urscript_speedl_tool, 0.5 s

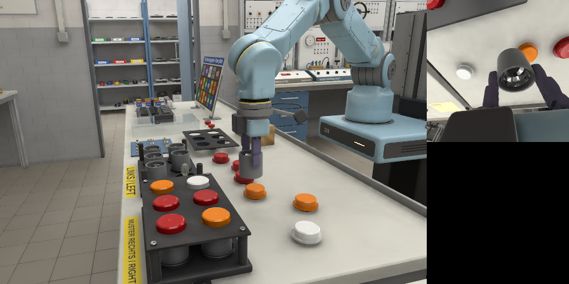R 78 218 613, 1 100 -3, -24 4 97, 48. Base. Camera 335, -1 28 96, 100 3 0

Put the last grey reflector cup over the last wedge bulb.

speedl(in_tool([0.170, 0.233, -0.030, 0.06, 0.01, -0.01]), a=5)
rq_move(111)
set_base([0.000, 0.000, 0.000])
